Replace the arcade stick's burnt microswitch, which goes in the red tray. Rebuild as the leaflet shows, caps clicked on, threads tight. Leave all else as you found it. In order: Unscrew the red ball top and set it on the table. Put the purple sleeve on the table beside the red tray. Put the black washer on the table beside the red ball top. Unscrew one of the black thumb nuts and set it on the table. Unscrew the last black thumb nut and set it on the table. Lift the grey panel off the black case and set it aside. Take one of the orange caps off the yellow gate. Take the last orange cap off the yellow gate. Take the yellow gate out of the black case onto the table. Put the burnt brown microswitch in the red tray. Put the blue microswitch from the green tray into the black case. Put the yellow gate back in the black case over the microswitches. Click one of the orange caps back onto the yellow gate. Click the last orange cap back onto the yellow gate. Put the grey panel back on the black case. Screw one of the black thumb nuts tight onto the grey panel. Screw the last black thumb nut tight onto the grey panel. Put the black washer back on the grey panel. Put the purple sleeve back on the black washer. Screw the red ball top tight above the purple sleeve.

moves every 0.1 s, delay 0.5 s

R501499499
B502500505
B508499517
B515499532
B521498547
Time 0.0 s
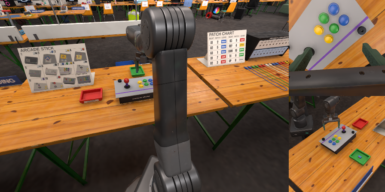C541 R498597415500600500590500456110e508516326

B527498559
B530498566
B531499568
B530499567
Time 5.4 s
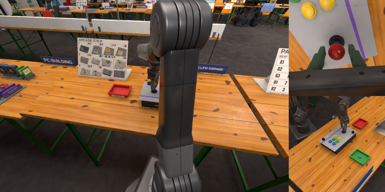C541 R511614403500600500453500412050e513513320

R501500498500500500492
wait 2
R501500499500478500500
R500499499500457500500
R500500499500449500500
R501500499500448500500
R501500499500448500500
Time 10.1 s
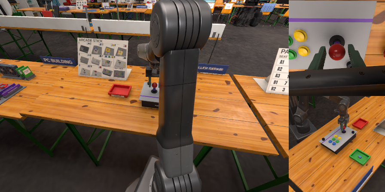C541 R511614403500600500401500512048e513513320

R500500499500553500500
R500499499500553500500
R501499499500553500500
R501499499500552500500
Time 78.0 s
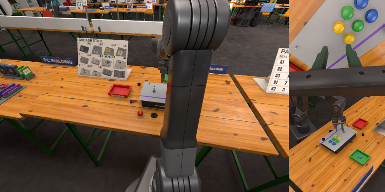C541 R530607399499600500551501414038e520511315

R527500474500546499500
R524502477500544499500
R519506481500539500500
R513512488500523500500
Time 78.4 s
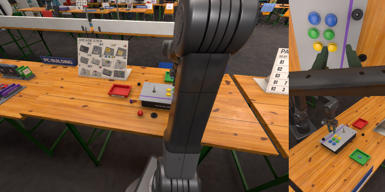C541 R543607388499600500483500402038e523508307

R507516493
R503512497499501499500
hold
R500500499500500500500
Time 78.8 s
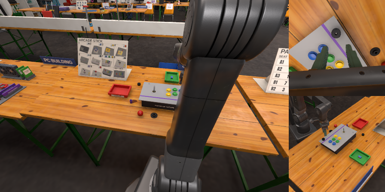C541 R553608378500600501426500433038e525507301

hold
R500500500
R500507500
R500515500
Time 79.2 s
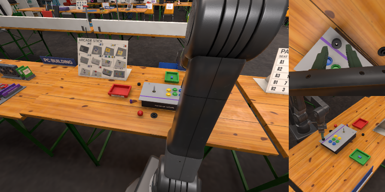C541 R555613376500600500421500438038e525508302

R499517500
R499514500
R500511500
R500509499
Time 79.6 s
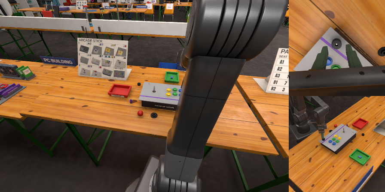C541 R555615376500600500421500438038e526508303

R500505499
hold
R500500499
R500500499500500500477
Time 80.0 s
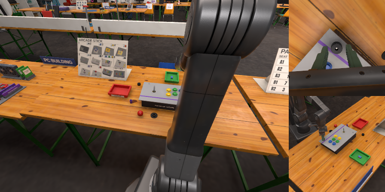C541 R555621377500600500421500438038e526509307

hold
hold
hold
hold
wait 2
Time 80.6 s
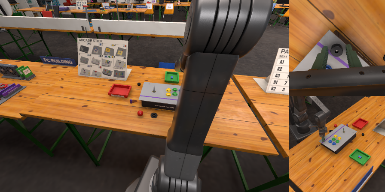C541 R555623376500600500421500438038e526509308

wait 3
R499500500
hold
hold
R499500500501478500500
R499500500501456500500
R499500500500448500500
R499500500500448500500
R499500500500448500500
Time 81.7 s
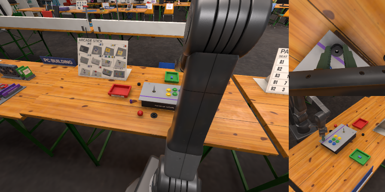C541 R555623377500600500421500438025e526509308

R499500500500448500500
R499500499500448500500
R499500499500447500500
R499500499500447500500
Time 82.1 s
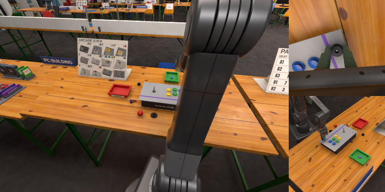C541 R555623377500600500481500402025e526509308

R499500499500448500500
R499500499500448500500
R499500499500447500500
R499500499500448500500
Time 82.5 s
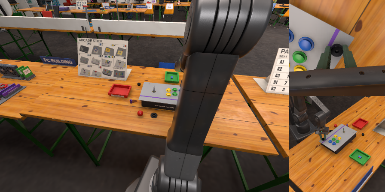C541 R555623377500600500556500417025e526509308

R499500499500448500500
R500500499500448500500
R500500499500448500500
R500500499500448500500
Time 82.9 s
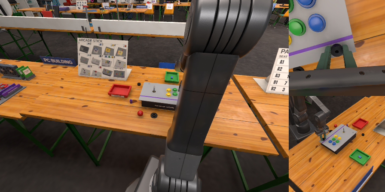C541 R555623377500600500598500482025e526509308

R500500499500449500500
R500500499500449500500
R500500499500448500500
R500500499500448500500
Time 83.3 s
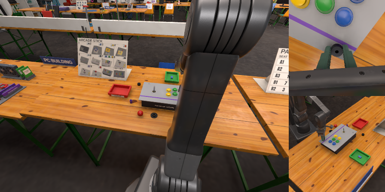C541 R555623377500600500582500557025e526509308

R500500499500448500500
R500500499500448500500
R500500500500448500500
R500500500500448500500
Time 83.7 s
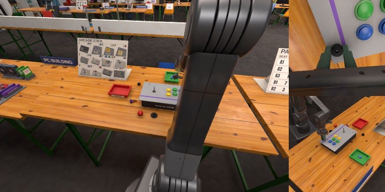C541 R555623377500600500518500598025e526509308

R500500500500452500514
R500500500500469500510
R500500500500487500500
R500500500500496500500
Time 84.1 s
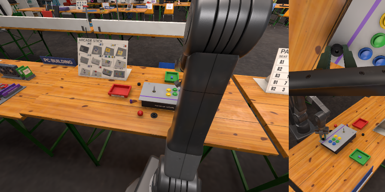C541 R555622377500600500443500582025e526509308

hold
hold
hold
hold
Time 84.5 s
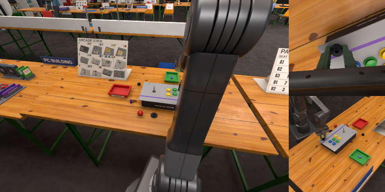C541 R555623377500600500411500546035e526509308

R500499499501522500500
R500499499501545500500
R500500499500552500500
R500500500500552500500
R500500500500553500500
R500499499500553500500
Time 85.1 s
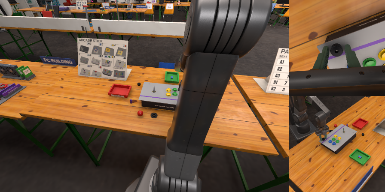C541 R555623377500600500417500556035e526509308

R500499499500553500500
R500499499500553500500
R500500499500552500500
R500500500500552500500
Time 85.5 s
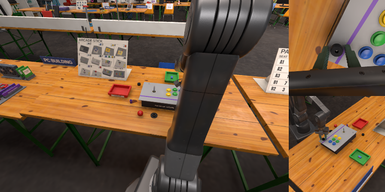C541 R555623377500600500483500598035e526509308

R499500500500553501500
R499499499500553501500
R500499499500552500500
R500500499500552500500
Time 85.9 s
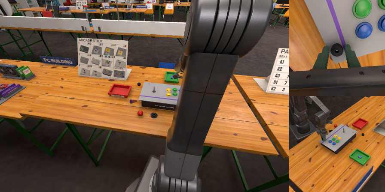C541 R555622377500600500559500581035e526509308

R500500499500553500500
R500500499500553500500
R500499500500552500500
R500499500500552500500
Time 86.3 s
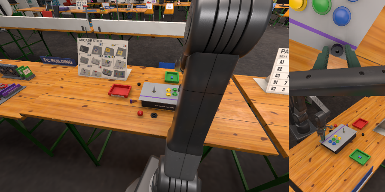C541 R555622377500600500599500514035e526509308

R500500499500553500500
R500500499500553500500
R500500499500553500500
R500499499500553500500
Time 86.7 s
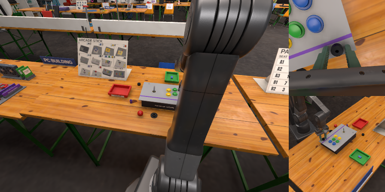C541 R555622377500600500579500439035e526509308

R500499499500552500500
R500499500501552500500
R500500500501553500500
R500500499500549500480
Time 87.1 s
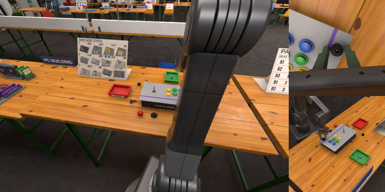C541 R555623377500600500511500401035e526509308

R500500499500532500500
R500499499500514500500
hold
hold
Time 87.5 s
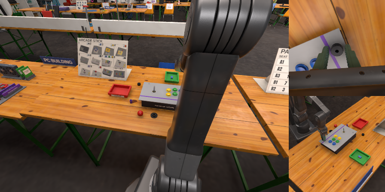C541 R555622377500600500436500423035e526509308

R500500500
hold
hold
hold
